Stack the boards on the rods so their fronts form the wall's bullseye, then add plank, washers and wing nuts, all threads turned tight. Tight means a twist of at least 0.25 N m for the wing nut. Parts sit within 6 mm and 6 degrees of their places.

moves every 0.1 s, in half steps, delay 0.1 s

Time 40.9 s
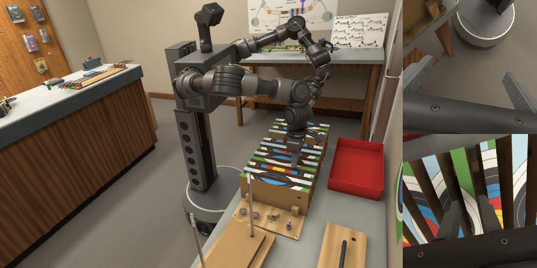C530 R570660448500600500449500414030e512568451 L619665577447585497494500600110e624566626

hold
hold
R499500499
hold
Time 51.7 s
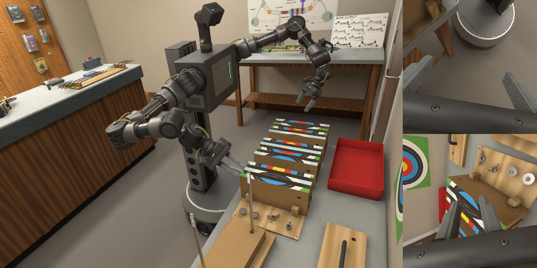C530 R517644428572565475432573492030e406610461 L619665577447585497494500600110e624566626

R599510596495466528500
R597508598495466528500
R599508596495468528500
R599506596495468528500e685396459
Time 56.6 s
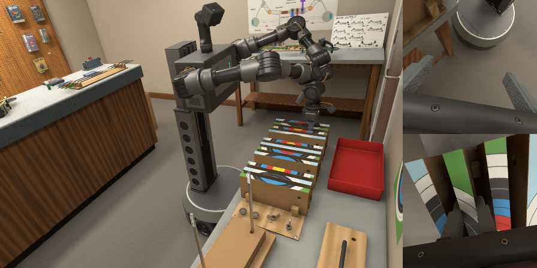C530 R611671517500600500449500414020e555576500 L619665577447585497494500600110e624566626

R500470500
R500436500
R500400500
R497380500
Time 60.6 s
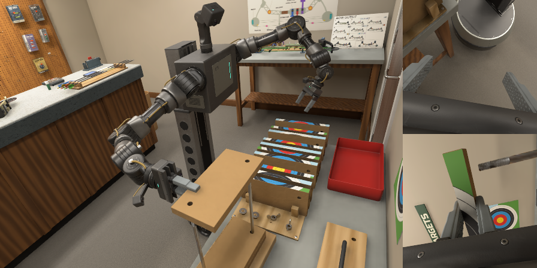C530 R481608365581500442500600500020e404619465 L619665577447585497494500600110e624566626

hold
R501496501501500499500
hold
hold
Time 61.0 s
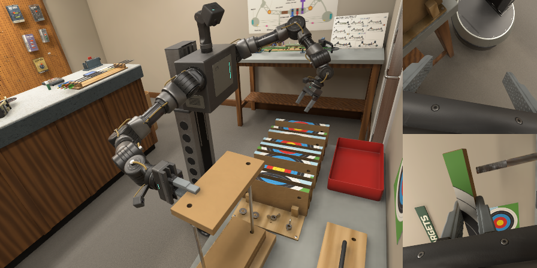C530 R482608365580500441500600500020e404620465 L619665577447585497494500600110e624566626

R501506501
R501516501
R500524500
R500530500
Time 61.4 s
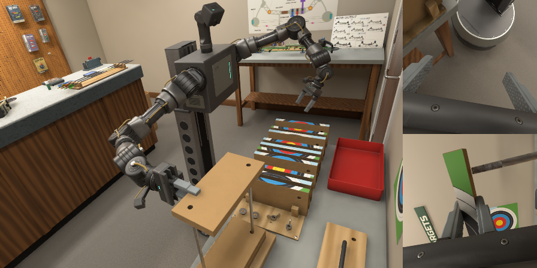C530 R482611365580500441500600500020e404620466 L619665577447585497494500600110e624566626

R499544501
R500564503
R499588501e507538510
R500604500e514546508
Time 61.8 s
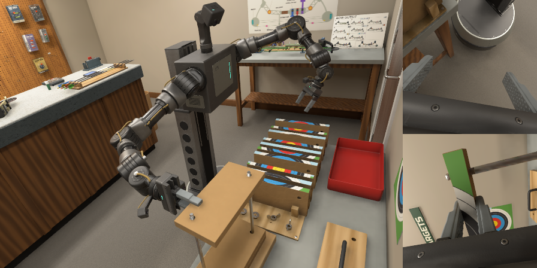C530 R482624365581500441500600500020e404625467 L619665577447585497494500600110e624566626

R500614500e520552508
R501618501
R500620503
R499620501501500501500e537556505
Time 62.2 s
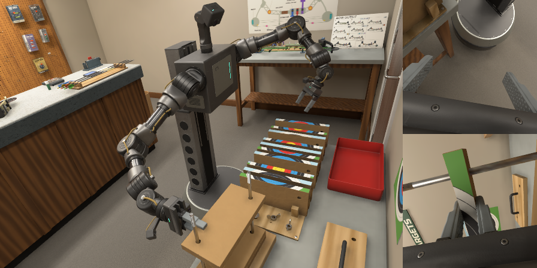C530 R482648365581500441500600500020e409635469 L619665577447585497494500600110e624566626

R499608501506500506500e540556505
R500596500509500508500e540548502
R501570501507500507500e533536501
R501546501503500506510e525524500
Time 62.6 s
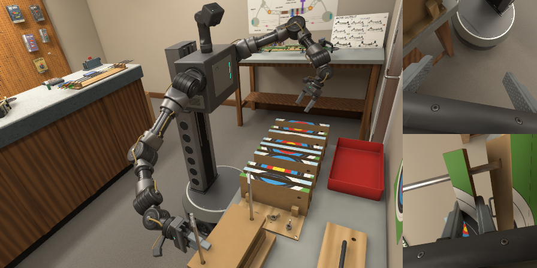C530 R482667365581506441496600504020e417645469 L619665577447585497494500600110e624566626

R500524503
hold
hold
hold
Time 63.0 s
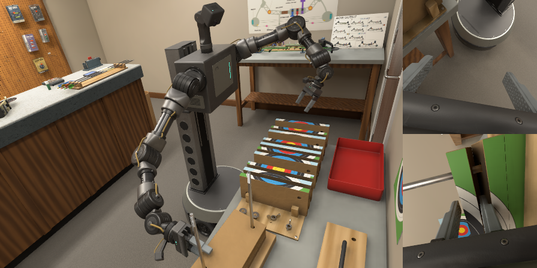C530 R482670365580507441494600504030e419647469 L619665577447585497494500600110e624566626

hold
hold
hold
R499498501
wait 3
R482498513
R465496527
R457496547500498503500
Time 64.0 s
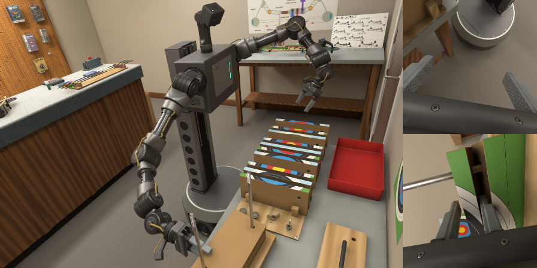C530 R481670365580507441494600504030e417647470 L619665577447585497494500600110e624566626

R464494563499494507500
R486494586495484520500
R510494605493472533500
R535490607491464541500
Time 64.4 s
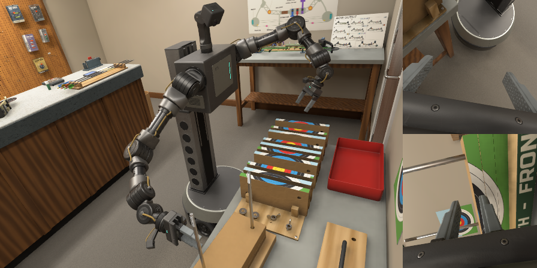C530 R474669381583514446484599502030e402642481 L619665577447585497494500600110e624566626

R552486598491460547500e457422492
R566484587489460548500
R576484577489458548500
R580484567491458550500
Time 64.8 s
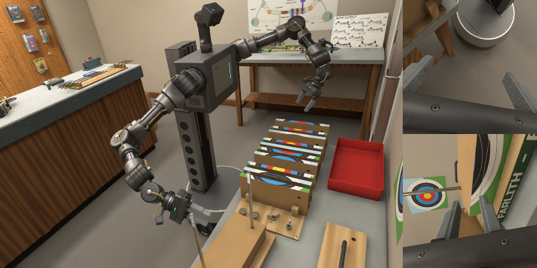C530 R485667400586539467456589488030e396626477 L619665577447585497494500600110e624566626

R586482558491458550500
R588482553491460550500e557412410
R590482546489460548500e578422408
R588480538489460548500e601416403
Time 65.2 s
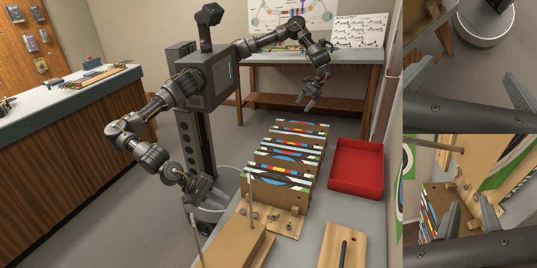C530 R502663411575565486435568467030e406608460 L619665577447585497494500600110e624566626

R590478534491460550500
R588482533491462550500
R589478526489462548500
R588482521492462548500
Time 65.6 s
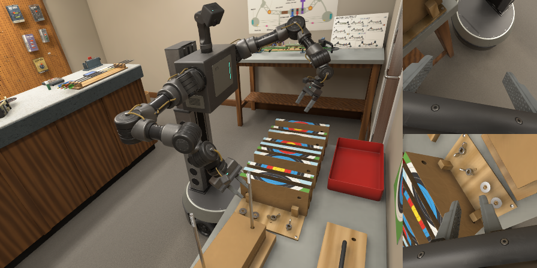C530 R518660417554584498429545446030e425594446 L619665577447585497494500600110e624566626

R589482520492460548500e695408464
R591484516489460548500e705410487
R592484512488462547500
R595490512491468541500
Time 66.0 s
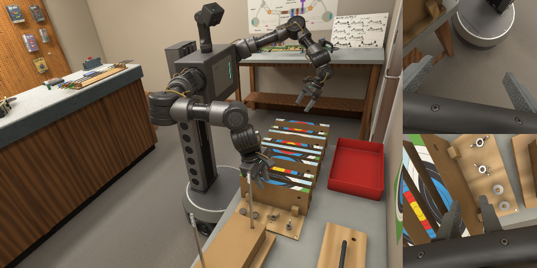C530 R538656421519598502438514423030e473573439 L619665577447585497494500600110e624566626

R593500510495476531500
R567518506496486518500
R535530501
R507524498
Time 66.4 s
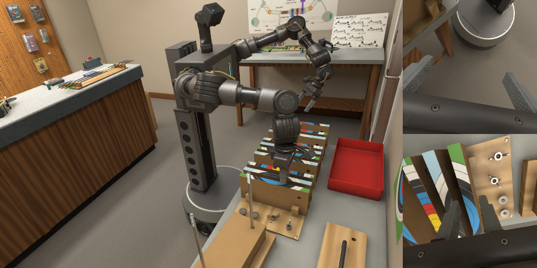C530 R553657423500600501448501414030e498570444 L620665577447585497494500600110e624566626

R501510499
hold
hold
hold
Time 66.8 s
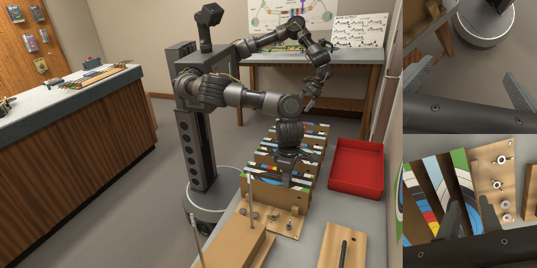C530 R554660422500600500448500414030e500572445 L619665577447585497494500600110e624566626

hold
hold
R499500499
hold
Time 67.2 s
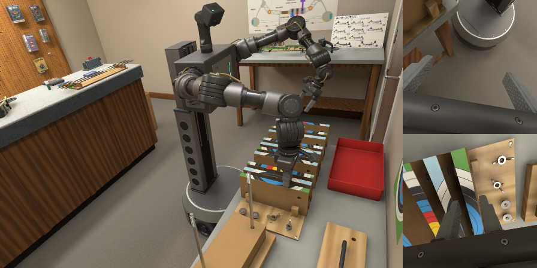C530 R554660422500600500448500414030e500572445 L619665577447585497494500600110e624566626

hold
hold
R500530500
R500556500
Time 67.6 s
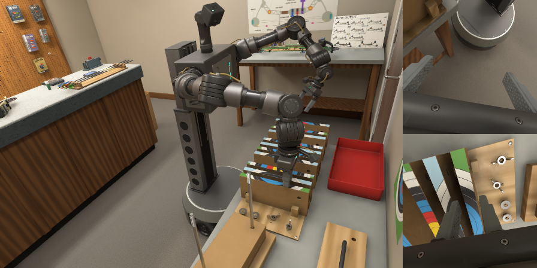C530 R555660422500600500448500414030e500572445 L619665577447585497494500600110e624566626

R497560500
R499542499
R500520500
hold
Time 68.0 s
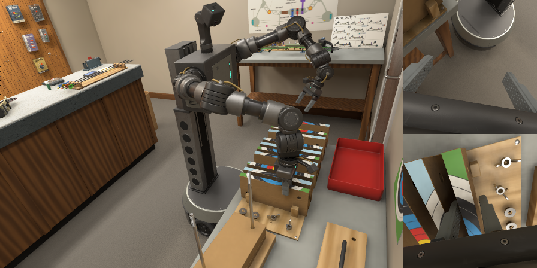C530 R554671422500600500448500414030e501579444 L619665577447585497494500600110e624566626

hold
R501498501500498500470
hold
R500500500500500500500
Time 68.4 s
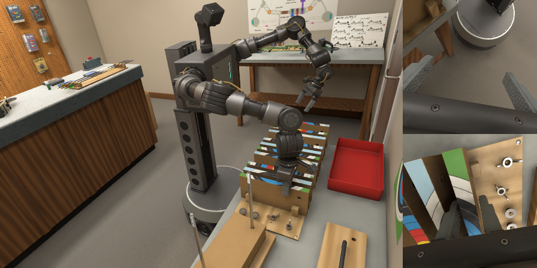C530 R554671422500600500449500414022e501579444 L619665577447585497494500600110e624566626

hold
hold
hold
R500472500
R500440500
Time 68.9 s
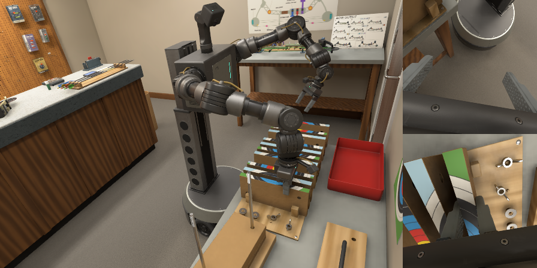C530 R554670422500600500449500414020e501578444 L619665577447585497494500600110e624566626

R501404501
R499384501
R501368501
R500366503504500499500e498416528
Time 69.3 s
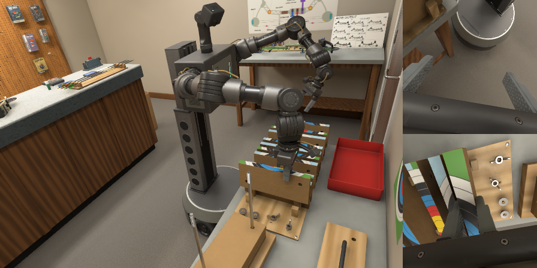C530 R554648422500600500449500414020e499566446 L619665577447585497494500600110e624566626

R500378508518504490500e488426524
R497390514534508480500e472442514
R488416521543516473500e446472495
R482432527546522467500
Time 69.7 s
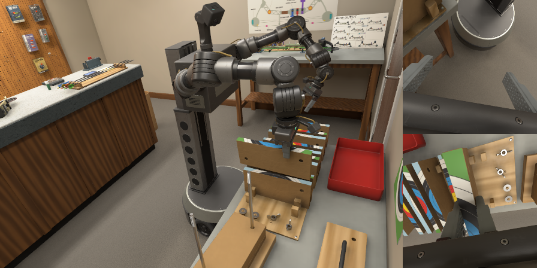C530 R554628425510598515446518418020e496556449 L619665577447585497494500600110e624566626

R475444531545528465500
R468444533543532464500
R458446529539534463500
R449450520538534461500
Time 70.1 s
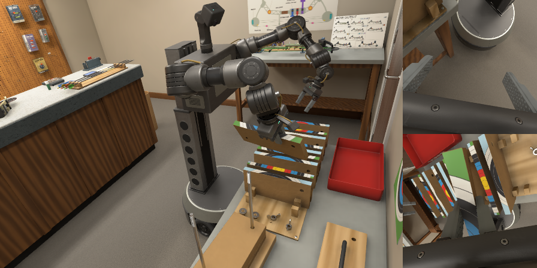C530 R548615431542582539441557443020e467562442 L619665577447585497494500600110e624566626

R442454508536536457500
R435460495535536456500
R426468481531536454500
R422476468526534453500
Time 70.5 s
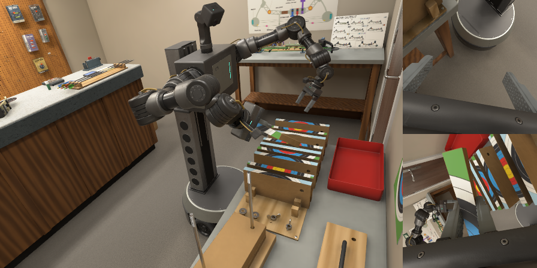C530 R535607431573555540452583473020e435583443 L619665577447585497494500600110e624566626

R422482457523534450500
R424484446521536447500
R428486433518538447500e409598565
R434486424512538450500
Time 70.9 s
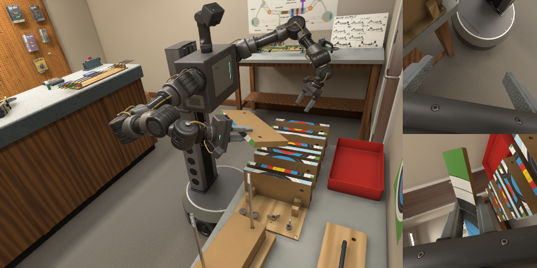C530 R522604422593525527476597493020e416598451 L619665577447585497494500600110e624566626

R434488408507542462500
R426494392503548475500
R424496384501552487500e478536529
R421498381500554494500e485526521
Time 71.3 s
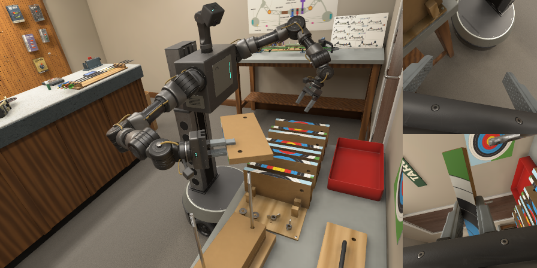C530 R506602400600501494499600500020e405614463 L619665577447585497494500600110e624566626

R419498379500554497500e489514514
R421502381500552500500e493506510
R424512386500552500500e497510506
R429520398500550500500e499514507
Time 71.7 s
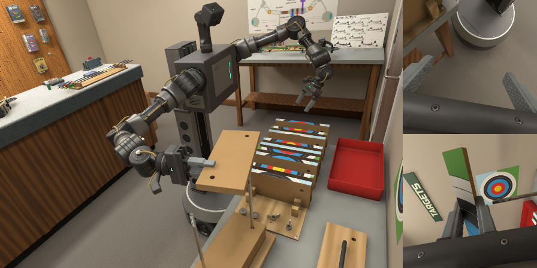C530 R490603376591499459500600500020e403616465 L619665577447585497494500600110e624566626

R447528423500540500500e500514506
R467526451500526500500e501510501
R486516478501512501500e501506501
hold
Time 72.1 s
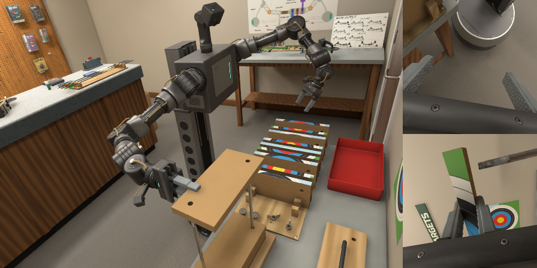C530 R482608365581500442500600500020e403618465 L619665577447585497494500600110e624566626

hold
hold
R501498501499500499500
hold
hold
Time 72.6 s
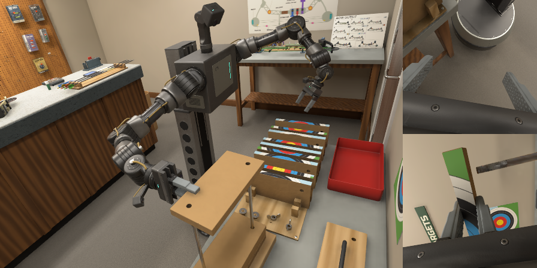C530 R482608365581500441500600500020e403619465 L619665577447585497494500600110e624566626

hold
hold
hold
R500498503
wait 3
R500508500501500499500
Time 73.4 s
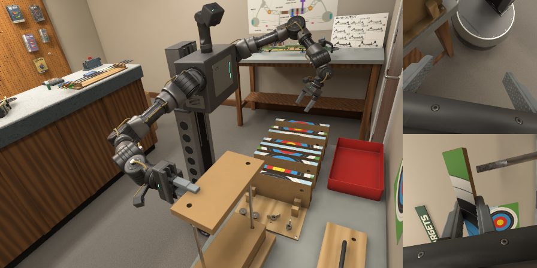C530 R482608365581500441500600500020e403619466 L619665577447585497494500600110e624566626

R500518500
R499526501
R500534503
R500554503
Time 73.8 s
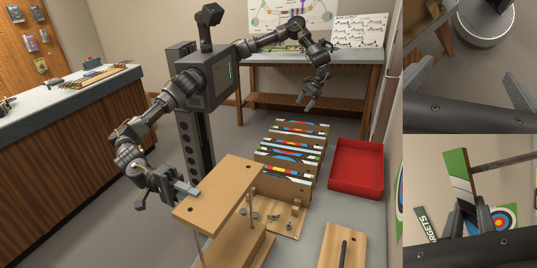C530 R482612365581500441500600500020e403620466 L619665577447585497494500600110e624566626

R500578500
R500604500e513544507
R500618500e519554510
R500630503e524558510
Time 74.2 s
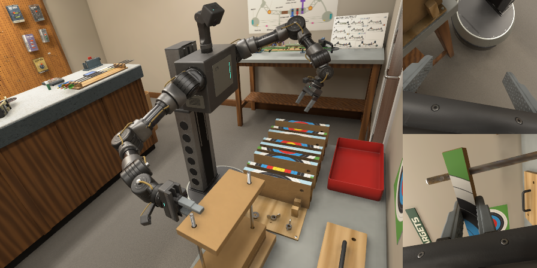C530 R482633365581500441500600500020e405628468 L619665577447585497494500600110e624566626

R499632501e528554505
R501622501504500504500e531548502
R500610500507500510500e534550502
R500580500506500508500e533544504
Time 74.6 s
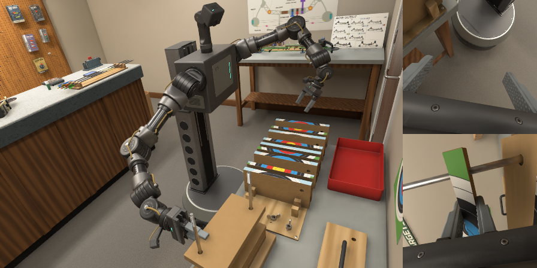C530 R482655365581502441498600502020e410636468 L619665577447585497494500600110e624566626

R500556503506500506510e526536505
R500528503503500503500
hold
hold
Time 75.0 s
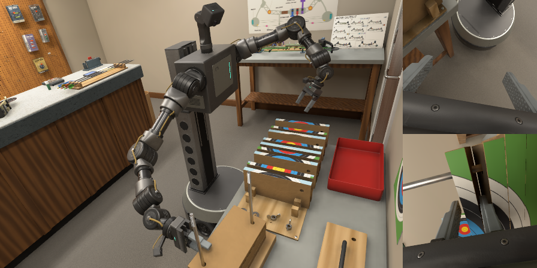C530 R482665365581507441494600504030e415643469 L619665577447585497494500600110e624566626

hold
hold
R472496520
R450490540
R451466553
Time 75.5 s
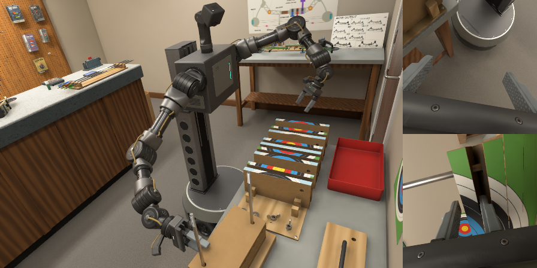C530 R477665369580507441494600505030e410643473 L620665577447585497494500600110e624566626

R482432550 L499498501
R519408549499496504500
R547400549497492509500
R573414560495482523500e474448492
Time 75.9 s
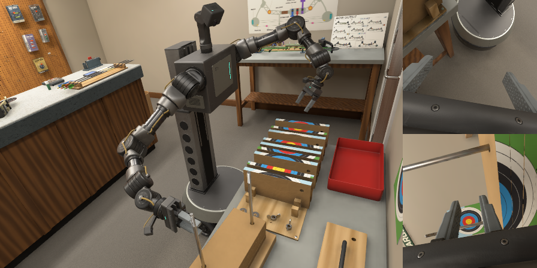C530 R478649379581509443491600504030e401638479 L619665577447585497494500600110e624566626

R589442575492472534500e483434475
R601470585491464544500e492422459
R606494589491460547500e505422449
R607506591491458547500e522422437
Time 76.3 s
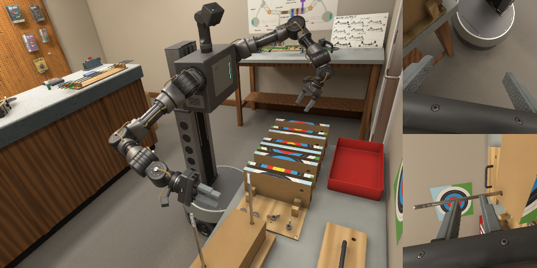C530 R495641392586527457469595495030e398627475 L619665577447585497494500600110e624566626

R604512591491460547500e537420430
R603514589491460547500e557420421
R602516591491460550500
R600516589491460550500
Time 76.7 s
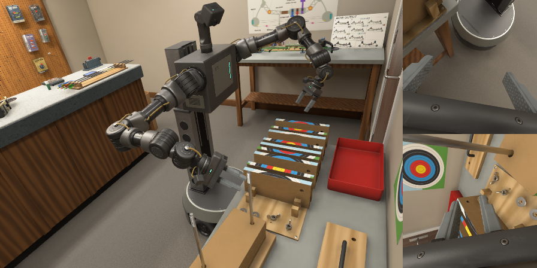C530 R519644413581556481441576474030e409607457 L619665577447585497494500600110e624566626

R600514589489460548500
R599514588491462547500
R597512586489462548500
R596512585489462548500e685388454
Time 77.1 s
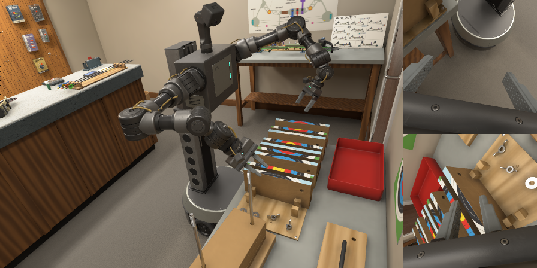C530 R539647430561579495429551452030e436587442 L619665577447585497494500600110e624566626

R596510585491460550500e701390475
R594508584491460550500e711402499
R594510584491462547500e714424524
R594510584491462547500e718436551
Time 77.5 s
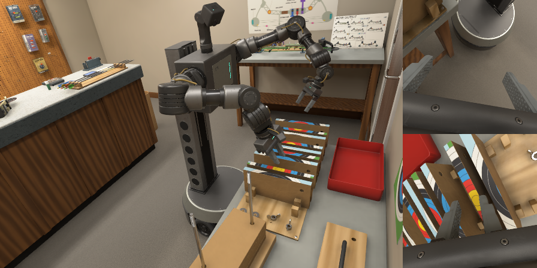C530 R555649445535594502431527432030e466572439 L619665577447585497494500600110e624566626

R594510581491462547500e716450576
R590518577492468540500
R580530570492476528500
R556542549496486516500
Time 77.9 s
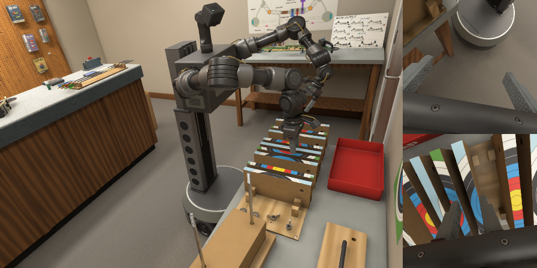C530 R576653462503600501446502416030e516562456 L620665577447585497494500600110e624566626

R530546524
R510532507
hold
R501500501
